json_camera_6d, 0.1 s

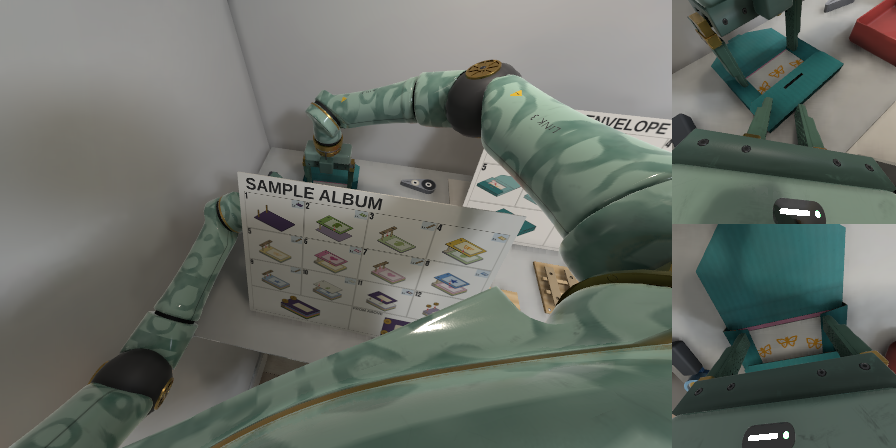R -19 -120 692, 0 53 85, 99 12 -7, 103. L -80 -51 642, 61 -16 77, 50 84 -22, 33. Base. Camera 543, 0 -53 -85
{"right": {"position": [-0.019, -0.120, 0.692], "rotation": [0.143, -0.840, 0.523, 0.990, 0.122, -0.074], "gripper": 0.103}, "left": {"position": [-0.080, -0.051, 0.642], "rotation": [0.614, -0.521, -0.593, 0.499, 0.838, -0.221], "gripper": 0.033}, "base": [0.000, 0.000, 0.000]}

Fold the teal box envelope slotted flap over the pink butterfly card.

{"right": {"position": [-0.020, -0.095, 0.689], "rotation": [0.134, -0.831, 0.540, 0.991, 0.109, -0.078], "gripper": 0.103}, "left": {"position": [-0.082, -0.033, 0.636], "rotation": [0.615, -0.529, -0.585, 0.498, 0.836, -0.231], "gripper": 0.032}, "base": [0.000, 0.000, 0.000]}
